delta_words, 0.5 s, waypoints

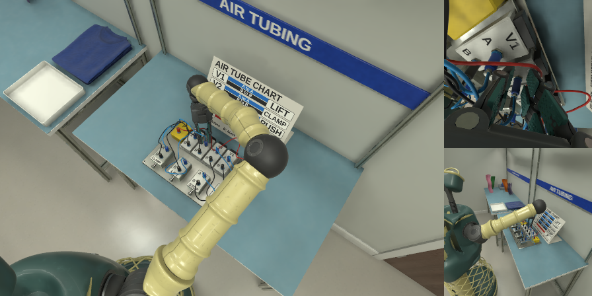R -77 1109 585, 8 87 -49, 99 1 17, 22. Base. Camera 1191, 0 90 43, 100 0 0

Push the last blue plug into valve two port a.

R up 57 away 11 tipaway 1 open 1 B500500500
